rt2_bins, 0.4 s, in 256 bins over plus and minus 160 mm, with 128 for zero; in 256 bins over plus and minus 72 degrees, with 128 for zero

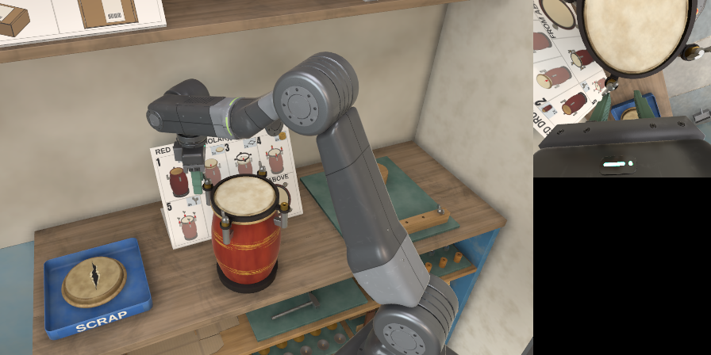R 625 75 295, 0 -1 -100, -80 60 0, 42. Base. Camera -112 510 967, 59 -52 -62, -66 -75 0

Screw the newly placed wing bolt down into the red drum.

0 114 106 128 128 128 133 157 128 128 128
